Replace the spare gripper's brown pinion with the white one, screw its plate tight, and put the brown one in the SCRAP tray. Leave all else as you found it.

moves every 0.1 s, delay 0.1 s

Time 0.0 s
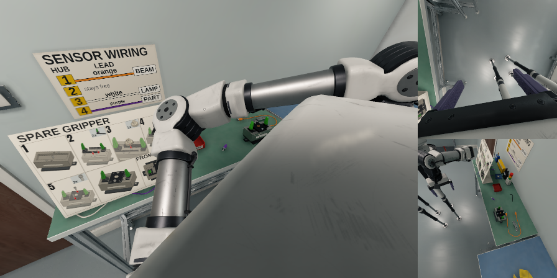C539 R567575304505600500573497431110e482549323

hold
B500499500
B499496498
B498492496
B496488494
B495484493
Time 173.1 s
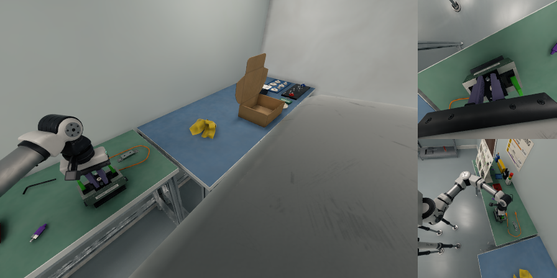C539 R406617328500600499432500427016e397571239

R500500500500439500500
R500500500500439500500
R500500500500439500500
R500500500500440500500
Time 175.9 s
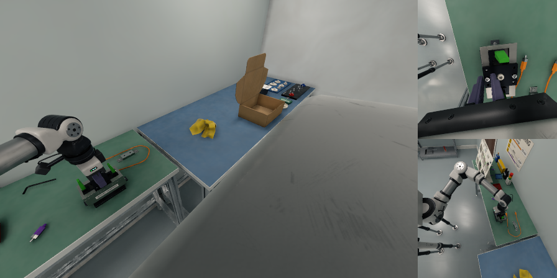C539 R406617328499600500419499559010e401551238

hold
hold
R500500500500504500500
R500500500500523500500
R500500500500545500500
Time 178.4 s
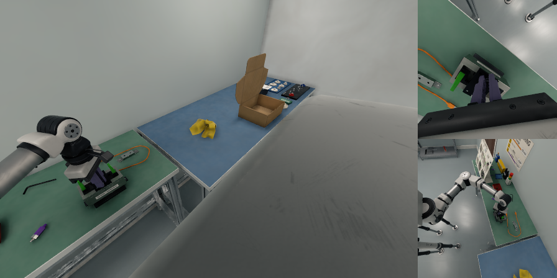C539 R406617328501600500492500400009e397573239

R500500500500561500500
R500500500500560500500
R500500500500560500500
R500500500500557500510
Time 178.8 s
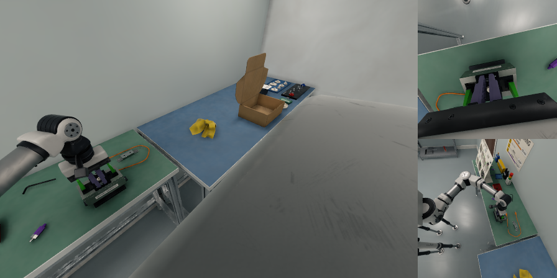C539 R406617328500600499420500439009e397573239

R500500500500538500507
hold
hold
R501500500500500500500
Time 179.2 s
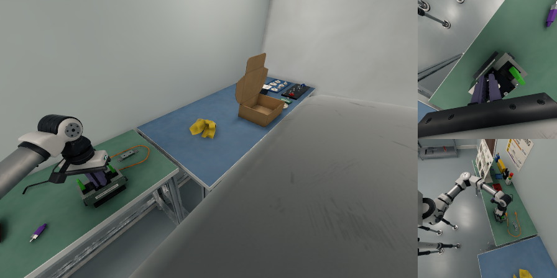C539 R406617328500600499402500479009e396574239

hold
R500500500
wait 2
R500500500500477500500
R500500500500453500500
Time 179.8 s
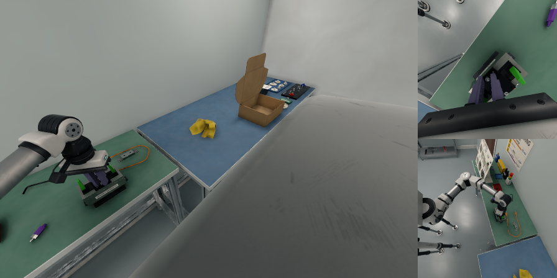C539 R406617328500600499402500478016e396574239

R500500500500440500500
R500500500500439500500
R500500500500439500500
R500500500500439500500
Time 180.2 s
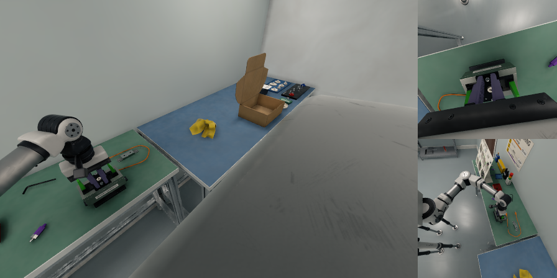C539 R406617328500600499449500414016e397571239

R500500500500440500500
R500500500500440500500
R500500500500440500500
R500499500500439500500
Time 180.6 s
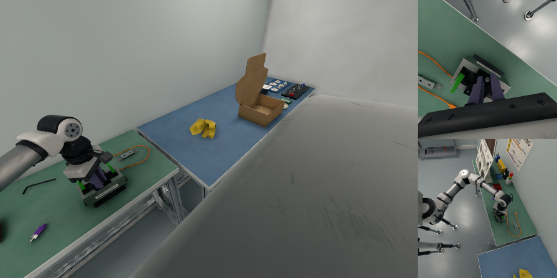C539 R406617328501600500529500404016e397567238

R500500500500439500500
R500500500500439500500
R500500500501440500500
R500500500501440500500
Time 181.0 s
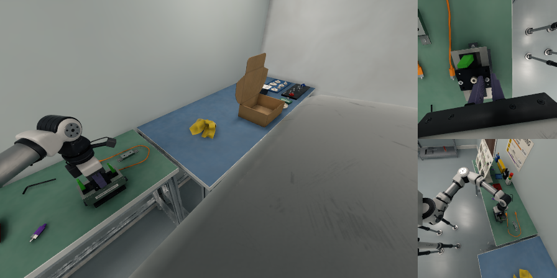C539 R406617328501600500591500458016e398562237

R500500500500439500500
R500499500500439500500e502490499
R500499500500439500500
R500500499500440500500
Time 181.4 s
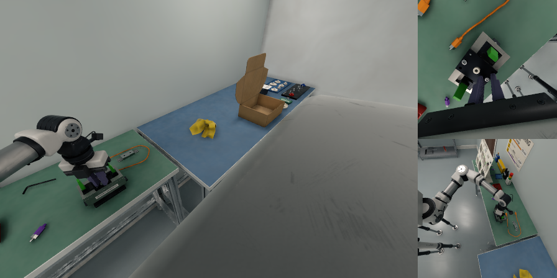C539 R406617328500600501596500529016e399558237

R499500500500439500500
R500500500500439500500
R500500500500439500500e501497500
R500500500500440500500
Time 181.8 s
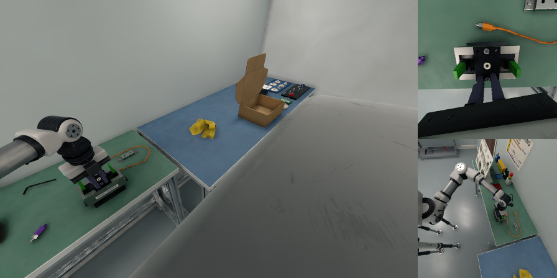C539 R406617328499600501532500595016e401553237

R500500500500440500500e502495502
R500499500500440500500e500501502
R500500500500439500500e499503501
R499501500500443500500
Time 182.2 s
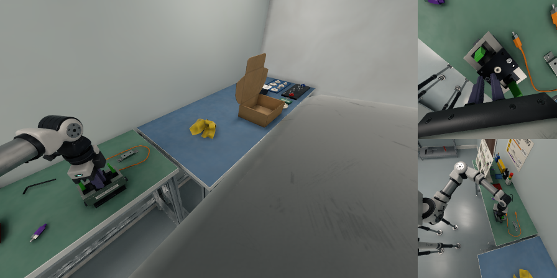C539 R406617328499600500452499588016e401553238

R500500500500462500500
hold
hold
R500500500500500500484
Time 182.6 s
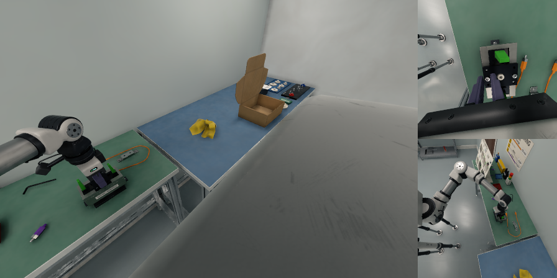C539 R406617328499600500419500559016e402551238

hold
hold
hold
hold
hold
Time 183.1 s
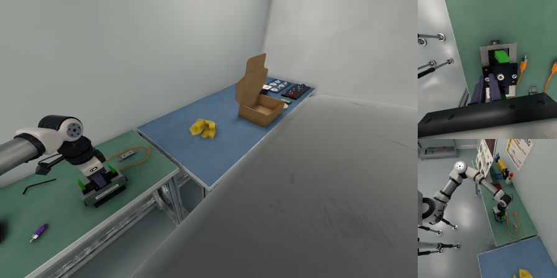C539 R406617328499600500419499558008e402551238

hold
hold
R500500500499523500500
R500500500499547500500
R500500500500560500500e494519498
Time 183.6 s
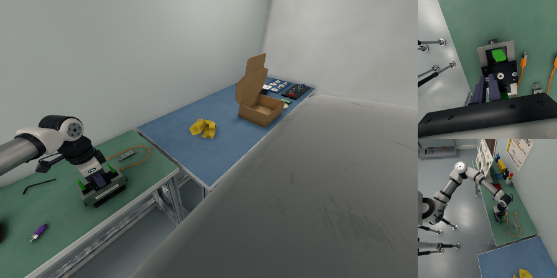C539 R406617328499600499440500580008e401552238

R500500500500560500500
R500500500500560499500
R500500500500561499500
R500500500500561500500
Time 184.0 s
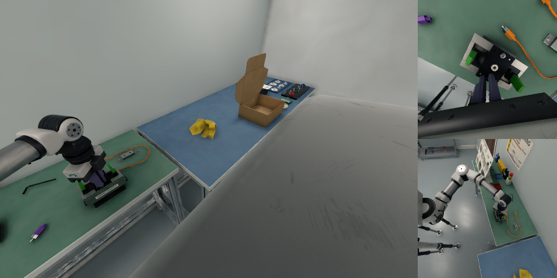C539 R406617328499600500519500598008e399559237

R500500500501561500500
R500500500500560500500
R500500500500560500500
R501500500500561500500
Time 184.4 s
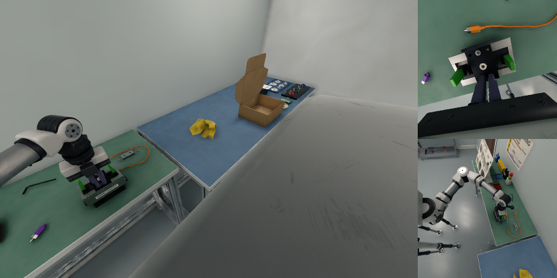C539 R406617328499600501585500552008e398564237

R501500500500561499500
R501500500500561499500
R501500500500561500500
R501500500500561500500e498513502
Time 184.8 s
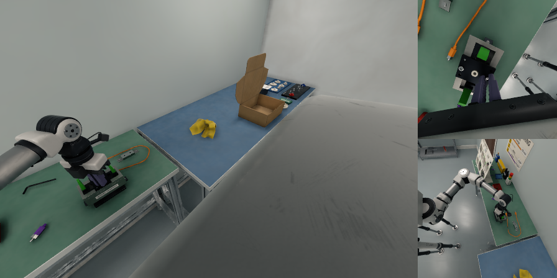C539 R406617328500600501596500471008e397568238

R501500500500560500500
R501500500500560499500
R501500500500561499500
R501500500500561500500
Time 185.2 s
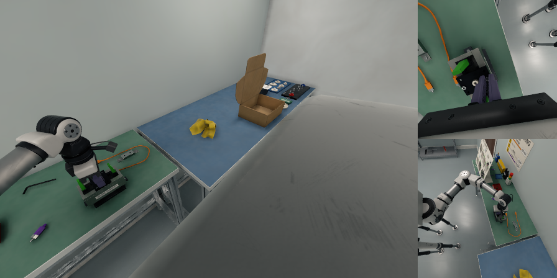C539 R406617328501600500543500410008e397572238

R501500500500561500500
R501500500499561500500e500499502
R500500500500483500500e500499499
hold
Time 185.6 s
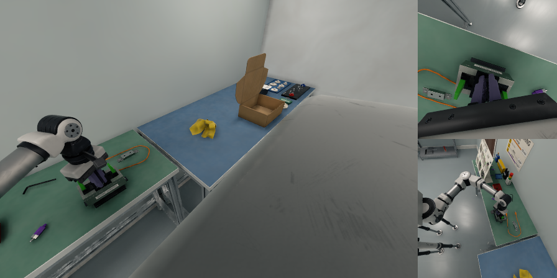C539 R406617328500600499475500403008e397573239

hold
hold
hold
R500500500500523500500
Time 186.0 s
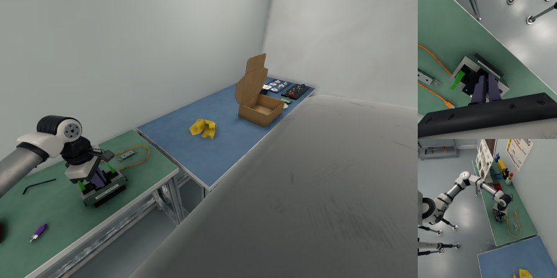C539 R406617328501600500517500402008e397573239

R500500500500547500500
R500500500500561500500e500497499
R500500500500557500500e501490499
R500500500500538500500
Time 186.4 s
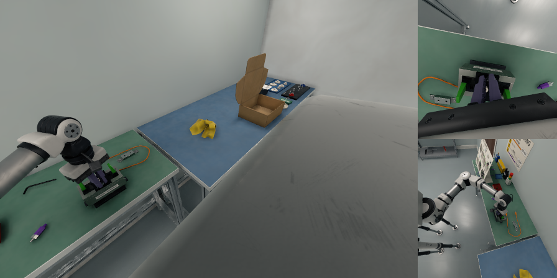C539 R406618328501600500450500413009e397572239

hold
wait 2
R500500500500500500514
hold
hold
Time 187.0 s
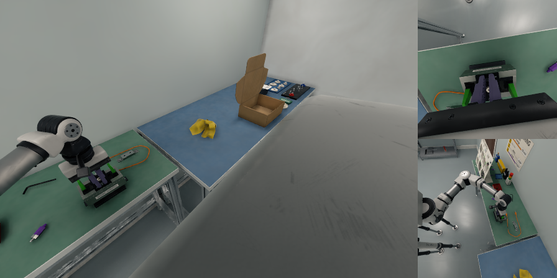C539 R406617328501600499438500421009e397571239

hold
hold
hold
R500496500500497500500
R500488500501490501500
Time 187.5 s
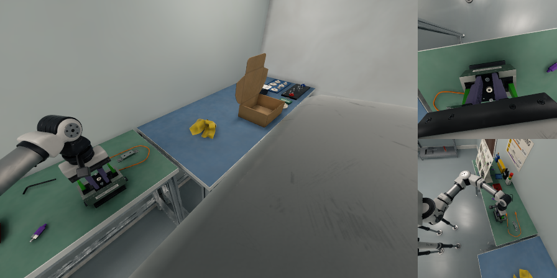C539 R406617328501600500439500421023e397571239

R500481500502484502500
R500479500503481502500
R500480500504480503500
R500480500505481503500
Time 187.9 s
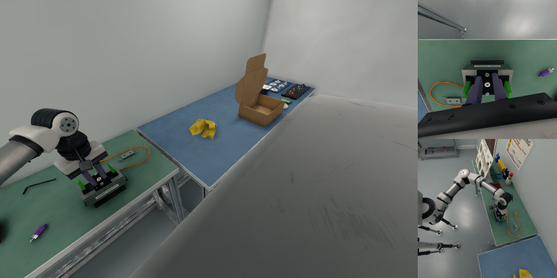C539 R406610328498600502457502410023e397566237

R500480499505481503500
R501481498505481503500
R503482496506481503500
R505483495507481502500
